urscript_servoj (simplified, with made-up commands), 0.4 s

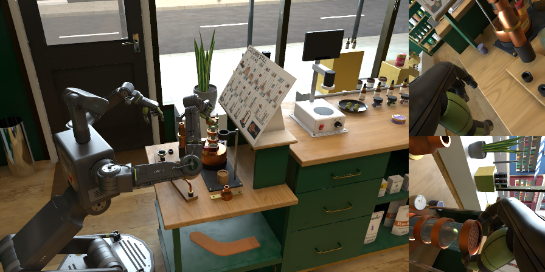R joints 88 24 -48 86 58 -83 -32, 618 -105 264, 62 -26 -74, 38 93 -1, 35, tips 15 13 125, 16 80 126, 6 45 63, -10 43 56, -22 42 51. L joints 67 59 -36 116 81 -80 15, 469 216 173, 14 -10 -99, -80 57 -17, 41, tips 15 -9 124, 15 -85 125, 7 -44 74, -10 -40 66, -22 -40 59. Torso joints 191. Base. Camera -306 -1351 1074, 50 71 -50, 81 -58 -1
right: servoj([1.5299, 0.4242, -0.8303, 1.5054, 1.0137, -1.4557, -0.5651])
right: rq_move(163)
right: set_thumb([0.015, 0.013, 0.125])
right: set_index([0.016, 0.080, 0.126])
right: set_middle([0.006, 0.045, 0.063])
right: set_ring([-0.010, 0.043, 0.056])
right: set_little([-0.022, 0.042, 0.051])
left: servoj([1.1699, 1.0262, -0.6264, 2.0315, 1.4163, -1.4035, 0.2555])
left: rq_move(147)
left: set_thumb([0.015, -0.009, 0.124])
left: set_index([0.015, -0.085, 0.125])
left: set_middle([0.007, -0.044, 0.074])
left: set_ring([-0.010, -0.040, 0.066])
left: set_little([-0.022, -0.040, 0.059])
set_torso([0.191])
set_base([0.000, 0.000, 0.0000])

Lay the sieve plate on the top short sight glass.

right: servoj([1.5246, 0.4264, -0.8294, 1.5035, 1.0109, -1.4470, -0.5710])
right: rq_move(203)
right: set_thumb([0.018, 0.034, 0.121])
right: set_index([0.017, 0.059, 0.122])
right: set_little([-0.021, 0.041, 0.051])
left: rq_move(146)
left: set_thumb([0.015, -0.008, 0.124])
left: set_index([0.015, -0.086, 0.125])
left: set_ring([-0.010, -0.040, 0.065])
set_base([0.000, 0.000, 0.0004])
